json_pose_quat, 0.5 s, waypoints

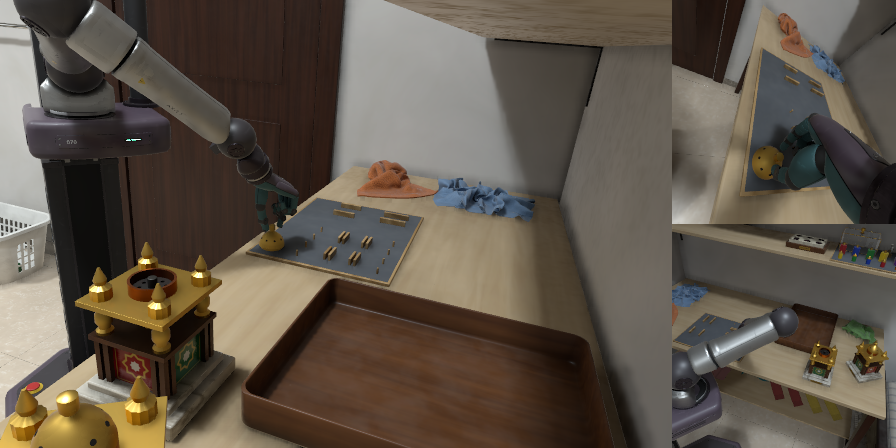R 354 335 65, 0 0 -100, -26 97 0, 14, tips 15 26 125, 15 66 126, 7 43 74, -10 40 66, -22 39 60. Camera 1263 -113 472, -77 52 -37, 53 84 8
{"arm": {"position": [0.354, 0.335, 0.065], "rotation": [0.001, -0.132, 0.991, -0.001], "gripper": 0.014, "thumb": [0.015, 0.026, 0.125], "index": [0.015, 0.066, 0.126], "middle": [0.007, 0.043, 0.074], "ring": [-0.010, 0.040, 0.066], "little": [-0.022, 0.039, 0.060]}}

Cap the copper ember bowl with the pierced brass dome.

{"arm": {"position": [0.354, 0.334, 0.065], "gripper": 0.000, "thumb": [0.015, 0.037, 0.125], "index": [0.016, 0.054, 0.126], "ring": [-0.010, 0.040, 0.065], "little": [-0.022, 0.039, 0.059]}}
